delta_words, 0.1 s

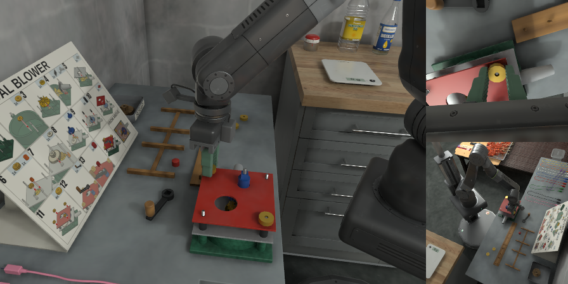R 8 412 528, 0 100 0, 33 0 95, 24. Base. Camera 514, 2 55 83, 100 -3 0

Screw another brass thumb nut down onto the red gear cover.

R left 1 up 1 cw 28 close 24 B500500500
